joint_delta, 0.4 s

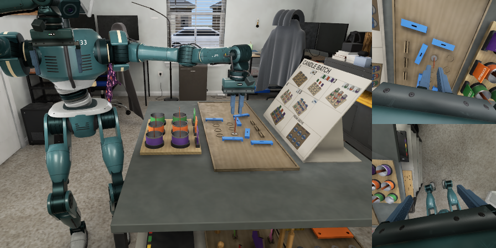R joints 120 13 -91 85 -61 97 -106, 416 1 275, 0 0 -100, 0 -100 0, 110. L joints 83 62 -70 48 -103 99 -32, 494 592 103, 0 1 -100, -28 -96 -1, 16. Torso joints 367. Base. Camera 1312 128 430, -88 28 -38, 31 95 0

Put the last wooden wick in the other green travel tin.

R500499500499500500500500 L492500500501502492502500 B500500500
